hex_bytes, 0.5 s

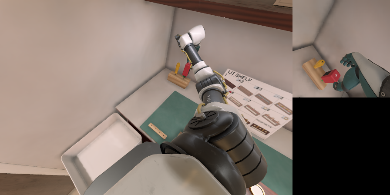R 314 435 707, 10 99 -3, 38 -1 92, 67, tips 14 6 124, 21 88 125, 4 88 125, -13 89 122, -27 90 109. Base. Head -38 52. Camera 711, 0 79 61, 100 0 0

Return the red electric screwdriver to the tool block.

done
